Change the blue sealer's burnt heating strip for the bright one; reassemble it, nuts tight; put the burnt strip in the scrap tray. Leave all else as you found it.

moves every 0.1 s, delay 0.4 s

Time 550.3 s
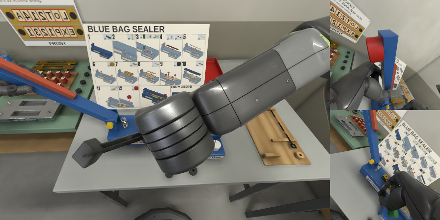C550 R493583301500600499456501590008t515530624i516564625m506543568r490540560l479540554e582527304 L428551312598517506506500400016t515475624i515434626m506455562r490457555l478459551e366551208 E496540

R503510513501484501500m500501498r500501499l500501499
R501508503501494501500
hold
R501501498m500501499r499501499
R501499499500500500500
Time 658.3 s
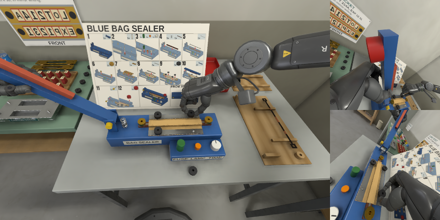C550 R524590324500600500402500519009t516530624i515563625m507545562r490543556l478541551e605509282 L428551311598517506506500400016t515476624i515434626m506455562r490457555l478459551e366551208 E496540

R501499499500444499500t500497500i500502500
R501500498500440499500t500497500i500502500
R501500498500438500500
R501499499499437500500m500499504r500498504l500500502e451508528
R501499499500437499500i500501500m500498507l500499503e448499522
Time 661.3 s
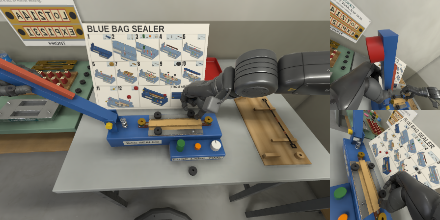C550 R524590324500600500423500564017t515524624i515570626m506543574r490541566l478539559e615526282 L428551311598517506506500400016t515476624i515434626m506455562r490457555l478459551e366551208 E496540

R501500499t500504500i500495500
hold
Rt500504500i500494500
R501500499t499499500i500494500
R501500499500511499500t500503499i500496499r500500499
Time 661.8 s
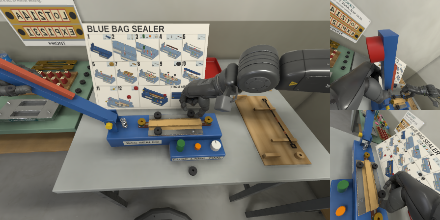C550 R524590324500600500420500560015t516525624i515569626m506543574r490541566l478539559e616526282 L428551311598517506506500400016t515476624i515434626m506455562r490457555l478459551e366551208 E496540

R501500499500525499500t500508498i501493497m500500498r500500497l501500498e496502506
R501499498500535500500t501511497i502491496m500500497
R501499499500540501500t501507499i501493498r500500497l501500497
R501498499500546500500t502506499i501492498m500500497r500500497
R501499499500551500500t502507499i500491498m500500497r500500497l500500498
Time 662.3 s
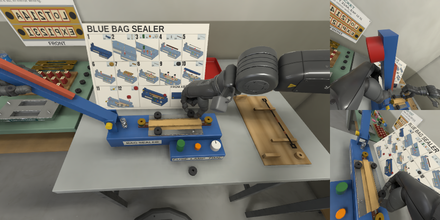C550 R524590324501600500427501568011t515528624i515564626m506543574r490541566l478539559e615526283 L428551311598517506506500400016t515476624i515434626m506455562r490457555l478459551e366551208 E496540

R501499499500556500500t503508498i501490497m500500497r500500497l500500498e449481527
R501499500500560500500m500500497r500500497l500501498
R501499499500562499500t503510497i502489497m500500497l500501498
R501499499500563500500i501490497m500500497r500501497l500501498e444490518
R501499499500563500500t503511497m500500497l500501498e447486510
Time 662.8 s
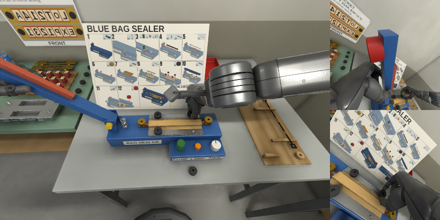C550 R524590324500600499509501600009t514529624i515563625m506544569r490540561l479540555e599520294 L428551311598517506506500400016t515476624i515434626m506455562r490457555l478459551e366551208 E496540

R501499499499563500500e453485504
R501499499499563500500m500501498r500501499l500501499e459487501
R501499500500564500500 Lt501484496i502514496
R501499500500563500500
R501500499500562501500t503510498r499501499
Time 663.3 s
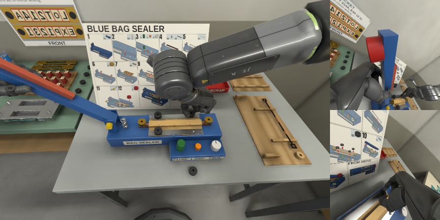C550 R524590324500600500588500547009t515529624i515563625m506544564r490541557l478541552e576515301 L428551311598517506506500400016t515476624i515434626m506455562r490457555l478459551e366551208 E496540

R501499500500563501500
R501499500500563501500
R501499500500562501500
R501499499500562501500e529503496
R502499500500563501500
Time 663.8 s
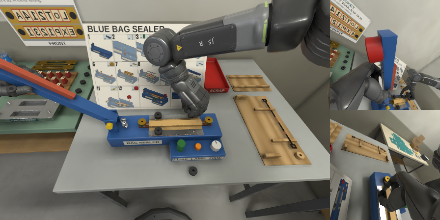C550 R524590324500600501580500440009t515530624i515563625m506545563r490542556l478542551e565516303 L428551311598517506506500400016t514476624i515434626m506455562r490457555l478459551e366551208 E496540

R502499500500563501500e546502487 Lt503485496
R501499500500563501500e553506483
R501499500501563501500
R502499500501563501500e551498471
R501499499501563501500
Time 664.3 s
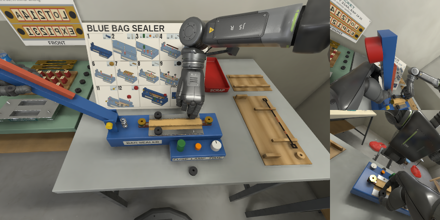C550 R524590324501600500482500402009t516531624i515564625m506545563r490543556l478542551e577519302 L428551311598517505506500400016t514476624i515434626m506455562r490457555l478459551e366551208 E496540

R501499499501562502500
R501498499501558502500
R501498499501538502500
R501498499501515501500
hold
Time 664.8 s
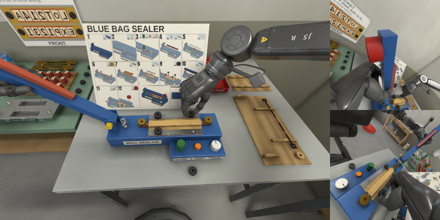C550 R524590324502600499401501485009t516531624i515564625m506545563r490543556l478542551e604515287 L428551311598517506506500400016t515476624i515434626m506455562r490457555l478459551e366551208 E496540

hold
hold
Rt500507498i501491498
Rt500502499i500497499
Rt500499500i500501500
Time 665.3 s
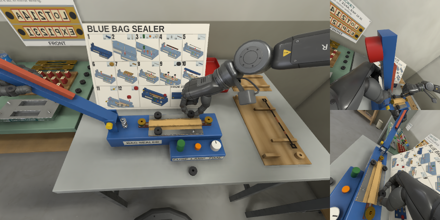C550 R524590324500600500402500519009t516530624i515564625m506545563r490543556l478542551e604507281 L428551311598517506506500400016t515476624i515434626m506455562r490457555l478459551e366551208 E496540

Rt500499500i500501500
Rt500498500i500502500
Rt500498500i500502500
Rt500497500i500503500
Rt500497500m500499503r500498502l500499501
Rt500497500i500502500m500500506r500499504l501498505
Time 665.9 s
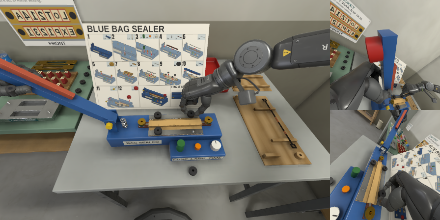C550 R524590324500600500402500519011t516529624i515565625m506545563r490543556l478542551e604507281 L428551311598517506506500400016t515476624i515434626m506455562r490457555l478459551e366551208 E496540

Rm500500506l500499503
R501499499500497500500i500501500m500498505r500499506l501499505e504508503
R501499499500480500500m500498504l501499504e509526512
R501499500500462500500m500499504r500499505
R502500500500449500500r500500502l500500502
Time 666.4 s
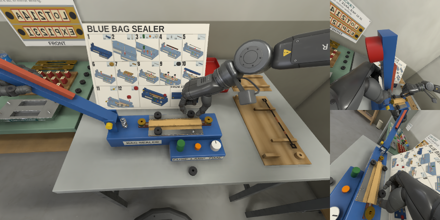C550 R524590324500600500402500519017t516525624i515569625m506544568r490541560l478540555e604507281 L428551311598517506506500400016t515476624i515434626m506455562r490457555l478459551e366551208 E496540

R501499500500443500500r500500502l500500501
R500499499500439500500m500501501l500500501 Lt504485497
R500499498500437500500m500501501
R501500498500437499500m500501501e450508528
R501500499500438499500m500501501e450499520
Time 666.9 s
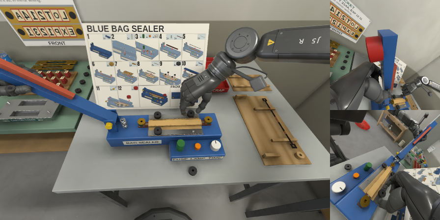C550 R524590324500600500411500453017t516524624i515570625m506542573r490540565l479539559e602522292 L428551311598517506506500400016t515476624i515434626m506455562r490457555l478459551e366551208 E496540

R501499499500438499500
R501499499500437499500e458496510
R501499499501437499500e464492505
R501499499501437499500e468478497
R501498499501437499500e476474493
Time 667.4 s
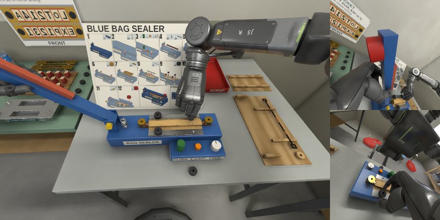C550 R524590324499600500503500400018t516524624i515570625m506543574r490540566l479539560e579526304 L428551311598517506506500400016t516476624i515434626m506455562r490457555l478459551e366551208 E496540

R502499499501437499500
R502499499500437500500
R501499499500438500500
R501498499500439500500
R501498499500438500500 Lt502484496
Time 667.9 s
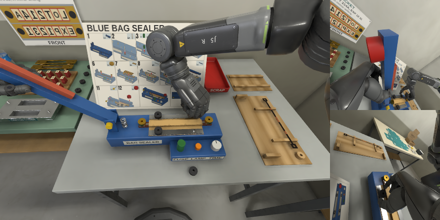C550 R524590324500600500592500460018t516524624i515570625m506543574r490540566l479539560e567518304 L428551311598517506506500400016t516476624i515434626m506455562r490457555l478459551e367551208 E496540

R501499499501438500500
R501499499501437500500
R501499499500439500500e550503482
R501498499500438500500
R501499499500441500500
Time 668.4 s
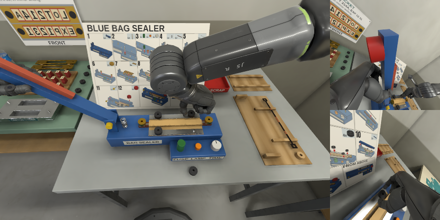C550 R524590324500600499582500557018t516524624i515570625m506543574r490540566l479539560e574515301 L428551311598517506506500400016t515476624i515434626m506455562r490457555l478459551e367551208 E496540

R501500499500444500500e552518474
R501499500500448501500
R501498500501454501500
R502499500500460501500
R502499501500463501500
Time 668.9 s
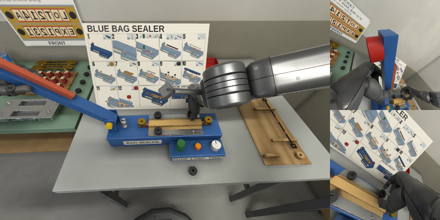C550 R524590324501600499488501599018t516524624i515570625m506543574r490540566l479539560e600519292 L428551311598517506506500400016t515476624i515434626m506455562r490457555l478459551e366551208 E496540

R501499501500475501500
R501499500500489501500
Re500498499
R501499500
hold
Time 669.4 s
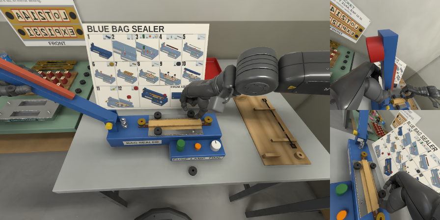C550 R524590324500600500423500563018t516524624i515570625m506543574r490540566l479539560e615527283 L428551311598517506506500400016t515476624i515434626m506455562r490457555l478459551e366551208 E496540

hold
hold
hold
hold
R501500499t500503500i500496500
R501500499500501500500t500504500i500495500
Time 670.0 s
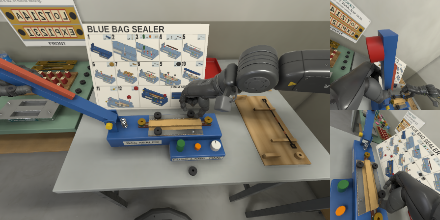C550 R524590324500600500420500560018t516524624i515570625m506543574r490540566l479539560e616527283 L428551312598517506506500400016t515476624i515434626m506455562r490457555l478459551e366551208 E496540

Ri500495500
R501499499500502500500t499503500i500495500
R501499499500514500500t499499500i500495500
R501499498500529500500t500502500i500497499e494496505
R501499498500536500500t501507499i501493498m500500498r500500498l500500498
R501500499500541500500t501511497i502489496m500500497r500500497l501500497
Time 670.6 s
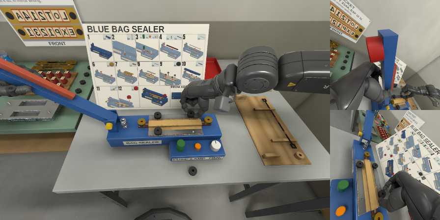C550 R524590324500600499420500560012t516527624i515566626m506544574r490540566l479539560e616527283 L428551312598517506506500400016t515476624i515434626m506455562r490457555l478459551e366551208 E496540

R501499499500547500500m500500497e466482521
R501499499500553500500t501510498i501488497m500500497r500500497l501501497
R501499499500558500500t502510498i501489497m500500497r500500497e446480527
R501499499500562500500m500500497l500500498
R501499499500563499500m500500497r500500497l500500498e442491523
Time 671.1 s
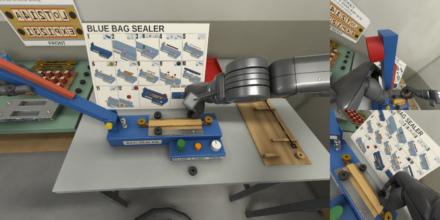C550 R524590324500600499466501594009t515530624i516563625m506544572r490540564l479539557e611524286 L428551311598517506506500400016t515476624i515434626m506455562r490457555l478459551e366551208 E496540

R501500499500563499500e446492517
R501500499499562500500m500500497r500501497l500501498e451490509
R502499499500563500500e458489504
R501499499500564500500m500500497r500501498l500501498
R501499499500563500500e480508507
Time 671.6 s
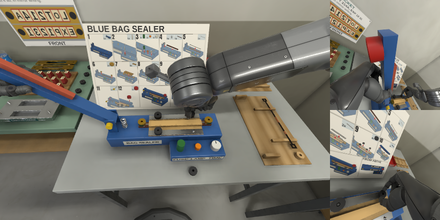C550 R524590324500600500565500576009t514530624i515563625m507544568r490540560l479540554e585516299 L428551311598517506506500400016t515476624i515434626m506455562r490457555l478459551e366551208 E496540

R501500499499562501500
R501499500500562501500t503510497m500501498r500501499l500501499
R501500500500563500500e505510504
R501500499500562500500
R501499499500562500500r500502499
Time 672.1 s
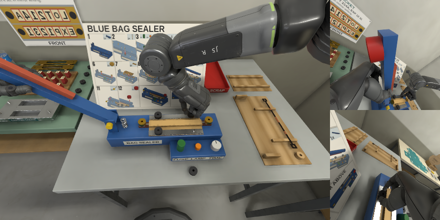C550 R524590324500600500593500464008t514530624i515563625m507544564r490541557l478541551e566516303 L428551311598517506506500400016t515476624i515434626m506455562r490457555l478459551e367551208 E496540

R502500500500563501500
R502500500501562501500
R501499500501562501500
R501499500500563500500e550500480 Lt501485496
R502499500500563501500e553502475
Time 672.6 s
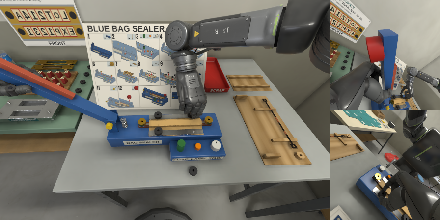C550 R524590324501600500519500402009t515530624i515563625m507545562r490543556l478542551e571520304 L428551311598517506506500400016t515476624i515434626m506455562r490457555l478459551e366551208 E496540

R502499500501562501500e553502470
R501499499501562500500
R501499499501562500500t501508498
R501498499502553501500
R501498499502530502500
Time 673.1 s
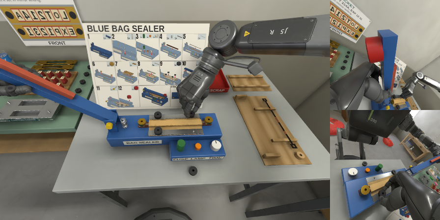C550 R524590324501600499419500441008t516531624i515564625m507545562r490543556l478542551e595520296 L428551311598517506506500400016t514476624i515434626m506455562r490457555l478459551e366550208 E496540

hold
R502500499500501500500
Rt500505499i501493498m500500502r499499502l501499501
Rm500499503l501499502
Rt500503499i501496499m500500502r500499501l500499501
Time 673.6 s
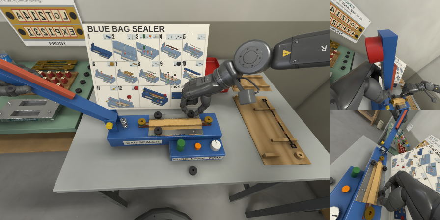C550 R524590324500600500402500519008t516530624i515562625m507545562r490543556l478542551e605509282 L428551311598517506506500400016t514476624i515434626m506455562r490457555l478459551e366551209 E496540

R501499499t500501500i500499500m500500499r501501499l500501499e502504501
Rt500499500i500501500r501501498l500501499e503505501
Rm500500498l500501499 Lt503485496
Rt500498500i500501500
Rt500497500i500502500
